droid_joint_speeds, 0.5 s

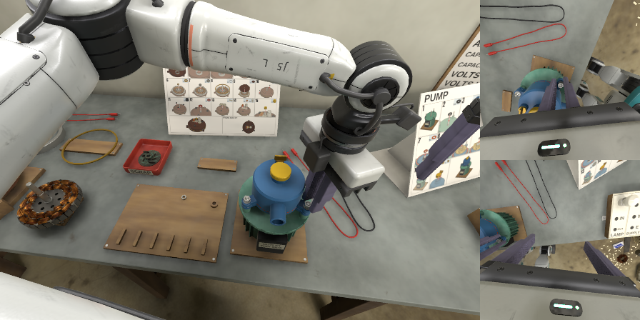R joints 102 57 -83 103 -80 105 -126, 441 -287 279, 0 0 -100, -11 -99 0, 128. L joints 104 2 -101 88 -76 81 26, 406 -61 184, 0 0 -100, -84 -54 0, 18. Torso joints 372. Base. Head 15 48. Camera 146 21 559, 65 17 -74, 26 -97 0

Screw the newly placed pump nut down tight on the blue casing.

[0.00, 0.00, 0.00, 0.00, 0.00, 0.00, 0.00, 0.00, 0.00, 0.00, -0.01, 0.00, 0.01, 0.00, 0.14, 1.00, 0.000, 0.000, 0.000, 0.000, 0.00, 0.00]
